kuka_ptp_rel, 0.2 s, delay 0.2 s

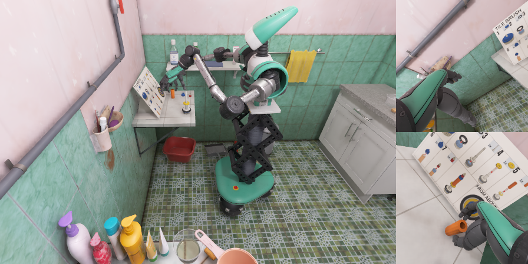R joints 81 55 -99 55 117 -37 -34, 615 -427 892, 0 1 -100, 94 34 0, 48, tips 15 16 124, 24 78 125, 6 78 125, -10 40 66, -21 39 59. L joints 74 41 -39 103 53 -103 38, 538 203 1195, 0 0 -100, -100 0 0, 96, tips 15 12 123, 21 -106 124, 4 -106 125, -13 -107 122, -28 -104 102. Torso joints 316. Base. Camera 435 1240 1660, -2 -81 -59, -100 2 1

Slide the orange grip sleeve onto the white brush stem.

R: GRIP(41.2)
R: SET_thumb({thumb_x -0.1, thumb_y 6.1, thumb_z 0.0})
R: SET_index({index_x 0.0, index_y -4.9, index_z 0.0})
R: SET_middle({middle_x 0.0, middle_y -5.1, middle_z 0.0})
